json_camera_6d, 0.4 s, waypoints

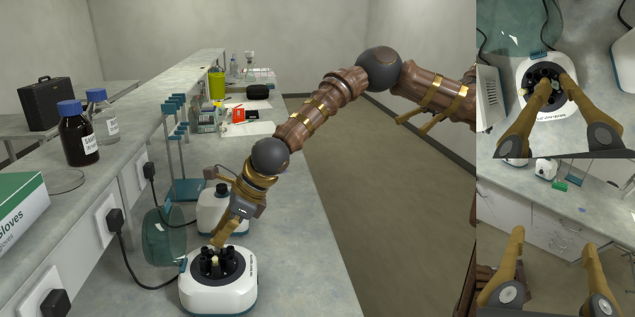R 557 -108 1046, -83 55 7, -19 -40 90, 100. L -41 164 679, -48 80 36, 2 -39 92, 15. Camera 533, -5 -92 -40
{"right": {"position": [0.557, -0.108, 1.046], "rotation": [-0.524, -0.731, -0.438, -0.195, -0.398, 0.897], "gripper": 0.100}, "left": {"position": [-0.041, 0.164, 0.679], "rotation": [-0.876, -0.451, -0.170, 0.025, -0.394, 0.919], "gripper": 0.015}}

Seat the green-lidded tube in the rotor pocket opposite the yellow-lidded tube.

{"right": {"position": [0.557, -0.108, 1.046], "rotation": [-0.523, -0.731, -0.439, -0.194, -0.399, 0.896], "gripper": 0.100}, "left": {"position": [-0.042, 0.151, 0.673], "rotation": [-0.875, -0.452, -0.171, 0.024, -0.395, 0.918], "gripper": 0.016}}
